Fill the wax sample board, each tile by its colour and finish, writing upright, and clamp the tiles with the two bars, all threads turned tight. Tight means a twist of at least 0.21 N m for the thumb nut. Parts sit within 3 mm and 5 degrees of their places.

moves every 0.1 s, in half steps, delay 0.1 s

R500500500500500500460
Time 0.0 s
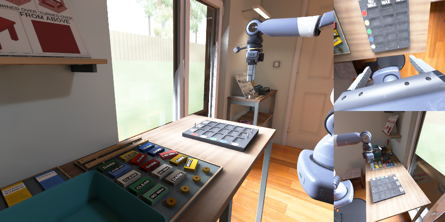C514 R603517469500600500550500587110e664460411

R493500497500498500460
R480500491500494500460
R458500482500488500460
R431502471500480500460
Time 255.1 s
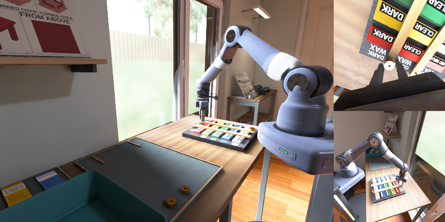C514 R557585526500600500517500402033e586467473

R502498499500384500500
R501498497500384500500
R501498497500386500500
R499498498500384500500
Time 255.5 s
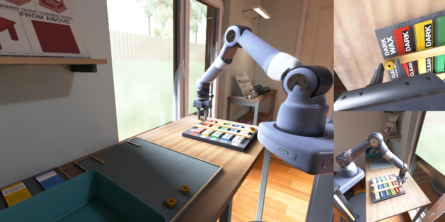C514 R557585526500600500587500451033e586466473

R500498500500384500500
R502500499500384500500
R502500499500382500500
R501498497500382500500
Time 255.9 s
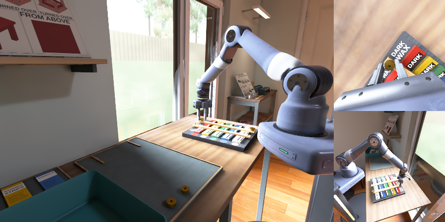C514 R557585526500600500594500535033e586466473

R501498497500386500500
R502498499500386500500
R502498499500382500500
R500498500502384499500
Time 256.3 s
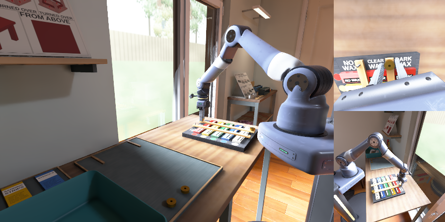C514 R557585526499600500532500595033e586466473

R499500498502382499500
R501500497500384500500
R502498499500386500500
R502498499500384500500
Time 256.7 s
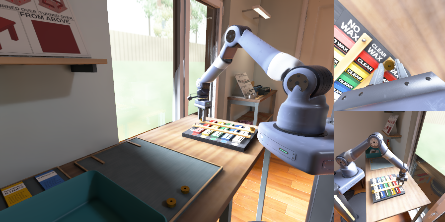C514 R557585526500600500447500585033e586467473

R499498498500386500500
R499498498500408500500
R502498499500432500482
R502500499500464500500
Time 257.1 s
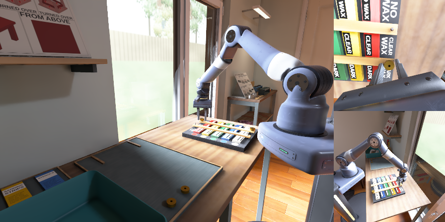C514 R556585526500600500402500521033e586467473

hold
hold
hold
hold
R502500499500550500500
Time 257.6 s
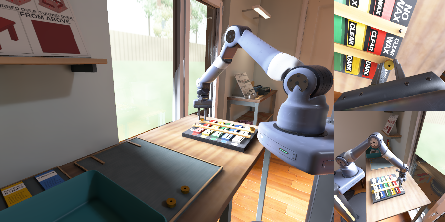C514 R557585526500600500400500505026e586467473

R502500499500598500500
R502500499500612500500
R501500497502616499500
R501500497502616499500
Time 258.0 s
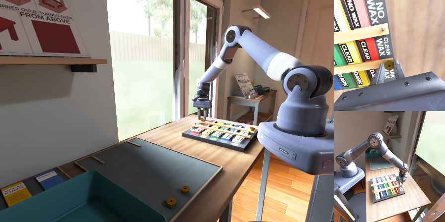C514 R557585526499600500420500560026e586467473

R501500497500616500500
R502500499500618500500
R502500499500616500500
R502500499501616502500
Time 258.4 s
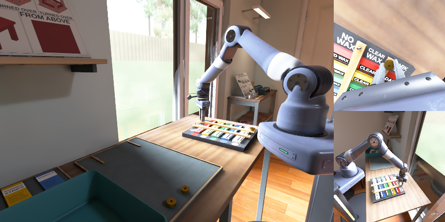C514 R557585526500600500494500600026e586467473

R502500499501618502500
R502500499500618500500
R502500499500616500500
R502500499500618500500
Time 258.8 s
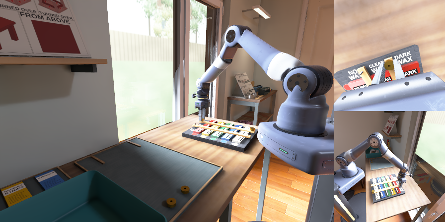C514 R557585526500600500573500568025e586467473

R502500499500618500500
R502500499500616500500
R502500499500616500500
R502500499500616500500
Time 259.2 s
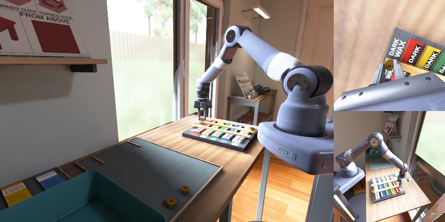C514 R557585526500600500599500487025e586467473

R502500499500618500500
R502500499500618500500
R502500499500618500500
R502500499500618500500
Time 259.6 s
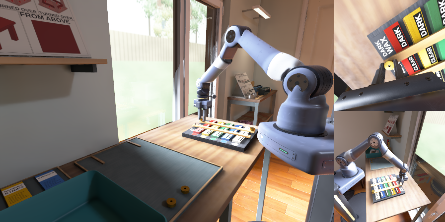C514 R557585526500600500554500416025e586467473

R502500499502618499500
R502500499502616499500
R502500499500610500500
R502500499500590500500
